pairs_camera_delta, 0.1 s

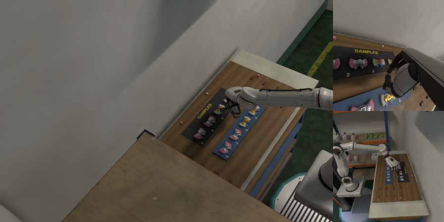R 331 2 1760, 13 59 79, -21 -77 61, 0, tips 25 52 154, 26 80 156, 9 64 89, -15 61 79, -31 60 72. Base. Camera 2332, -12 -60 -79

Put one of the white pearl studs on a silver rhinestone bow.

position x=-13 y=+37 z=-26 rotation rx=-1.6 ry=-5.7 rz=-6.8 thumb thumb_x=+0 thumb_y=+5 thumb_z=-2 index index_x=+1 index_y=-5 index_z=-2 middle middle_x=+0 middle_y=-1 middle_z=+0 ring ring_x=+0 ring_y=+1 ring_z=+0 little little_x=+1 little_y=+0 little_z=+0 | base forward=+0 left=+0 turn_left=+0.0
